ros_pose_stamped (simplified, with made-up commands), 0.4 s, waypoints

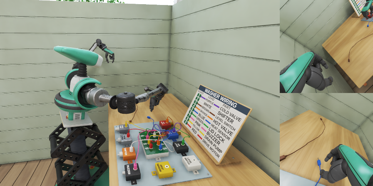R 480 -270 99, -18 9 -98, 43 90 1, 16, tips 15 26 124, 15 69 125, 7 44 74, -10 40 66, -21 39 60. L 423 386 380, 0 -1 -100, -85 52 0, 16, tips 15 -25 124, 16 -68 125, 7 -43 74, -10 -40 65, -21 -39 60. Base. Camera -155 -1183 594, 48 82 -32, 86 -51 0
right_pose: {position: {x: 0.4797, y: -0.2699, z: 0.0993}, orientation: {x: -0.217, y: -0.971, z: -0.026, w: 0.100}}
right_gripper: {position: 0.0156}
right_thumb: {thumb_x: 0.0153, thumb_y: 0.0256, thumb_z: 0.1242}
right_index: {index_x: 0.0154, index_y: 0.0685, index_z: 0.1253}
right_middle: {middle_x: 0.0067, middle_y: 0.0439, middle_z: 0.0739}
right_ring: {ring_x: -0.0100, ring_y: 0.0402, ring_z: 0.0659}
right_little: {little_x: -0.0210, little_y: 0.0395, little_z: 0.0597}
left_pose: {position: {x: 0.4228, y: 0.3862, z: 0.3797}, orientation: {x: 0.488, y: -0.873, z: 0.003, w: 0.003}}
left_gripper: {position: 0.0158}
left_thumb: {thumb_x: 0.0152, thumb_y: -0.0251, thumb_z: 0.1241}
left_index: {index_x: 0.0155, index_y: -0.0683, index_z: 0.1251}
left_middle: {middle_x: 0.0065, middle_y: -0.0434, middle_z: 0.0739}
left_ring: {ring_x: -0.0095, ring_y: -0.0402, ring_z: 0.0655}
left_little: {little_x: -0.0214, little_y: -0.0389, little_z: 0.0599}
base: {forward: 0.0000, left: 0.0000, turn_left: 0.000}

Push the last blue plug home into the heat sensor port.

right_pose: {position: {x: 0.4776, y: -0.2730, z: 0.0967}, orientation: {x: -0.408, y: -0.893, z: -0.083, w: 0.167}}
right_gripper: {position: 0.0153}
right_thumb: {thumb_x: 0.0152, thumb_y: 0.0258, thumb_z: 0.1242}
right_index: {index_x: 0.0154, index_y: 0.0682, index_z: 0.1252}
right_middle: {middle_x: 0.0066, middle_y: 0.0440, middle_z: 0.0741}
right_ring: {ring_x: -0.0100, ring_y: 0.0402, ring_z: 0.0655}
right_little: {little_x: -0.0207, little_y: 0.0395, little_z: 0.0598}
left_pose: {position: {x: 0.4229, y: 0.3862, z: 0.3796}, orientation: {x: 0.488, y: -0.873, z: 0.003, w: 0.003}}
left_gripper: {position: 0.0154}
left_thumb: {thumb_x: 0.0157, thumb_y: -0.0259, thumb_z: 0.1244}
left_index: {index_x: 0.0152, index_y: -0.0688, index_z: 0.1251}
left_ring: {ring_x: -0.0095, ring_y: -0.0402, ring_z: 0.0652}
left_little: {little_x: -0.0212, little_y: -0.0389, little_z: 0.0600}
base: {forward: 0.0000, left: 0.0001, turn_left: 0.000}
